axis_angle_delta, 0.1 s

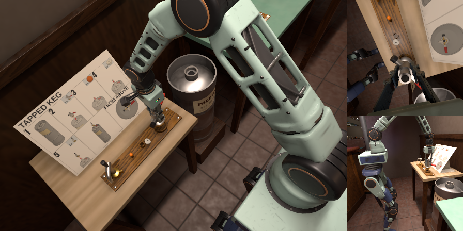R 529 27 110, 0 0 -100, 100 -5 0, 35. Base. Camera 103 259 894, 41 -30 -86, -74 -66 -12

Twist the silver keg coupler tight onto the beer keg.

position: 0.7 -2.3 0.9; rotation: 0.00 0.00 1.00 2.0; gripper: 2.5
base: 0.0 0.0 0.0
